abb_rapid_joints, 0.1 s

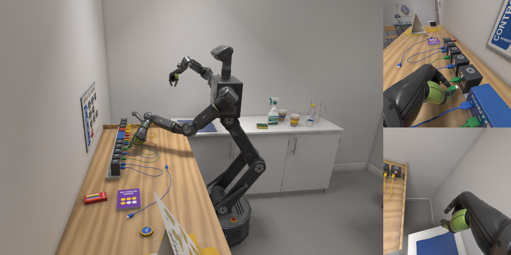R joints 108 85 -74 130 76 -101 70, 372 -376 330, 4 4 -100, 86 -51 2, 7, tips 15 31 125, 15 63 125, 7 44 74, -10 40 66, -21 39 59. L joints 44 0 -30 61 -33 -96 129, 646 214 55, 57 15 -81, 16 -99 -7, 2, tips 18 -33 125, 16 -57 126, 6 -45 62, -10 -43 56, -22 -42 51. Torso joints 440. Base. Camera 396 1826 781, -8 -93 -35, -100 7 3
T_ROB_R: MoveAbsJ [107.7,85.3,-74.0,130.5,76.4,-101.1,70.4], vmax, fine, tool0;
T_ROB_R: g_MoveTo 6.9;
T_ROB_R: Set_thumb [14.7,31.2,124.7];
T_ROB_R: Set_index [15.5,62.6,125.4];
T_ROB_R: Set_middle [6.5,43.6,73.8];
T_ROB_R: Set_ring [-9.8,40.2,66.2];
T_ROB_R: Set_little [-20.9,39.2,59.2];
T_ROB_L: MoveAbsJ [44.2,-0.3,-30.3,61.1,-32.8,-96.0,128.8], vmax, fine, tool0;
T_ROB_L: g_MoveTo 2.5;
T_ROB_L: Set_thumb [18.1,-33.4,124.8];
T_ROB_L: Set_index [15.9,-56.9,125.8];
T_ROB_L: Set_middle [6.5,-44.8,62.5];
T_ROB_L: Set_ring [-9.9,-43.2,55.6];
T_ROB_L: Set_little [-21.7,-41.6,51.0];
Set_torso [439.6];
Set_base [0.0,0.0,0.0];

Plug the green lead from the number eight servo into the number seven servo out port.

T_ROB_R: g_MoveTo 6.7;
T_ROB_R: Set_thumb [14.9,31.2,124.7];
T_ROB_R: Set_index [15.3,63.1,125.3];
T_ROB_R: Set_middle [6.4,43.1,73.2];
T_ROB_R: Set_ring [-9.9,40.1,66.2];
T_ROB_R: Set_little [-21.4,39.2,58.6];
T_ROB_L: MoveAbsJ [44.8,-0.4,-30.3,59.4,-32.8,-94.7,129.1], vmax, fine, tool0;
T_ROB_L: g_MoveTo 0.0;
T_ROB_L: Set_thumb [17.9,-46.3,120.8];
T_ROB_L: Set_index [18.0,-43.8,121.1];
T_ROB_L: Set_middle [6.4,-44.6,63.0];
T_ROB_L: Set_ring [-10.0,-43.0,55.8];
T_ROB_L: Set_little [-21.1,-41.1,51.6];
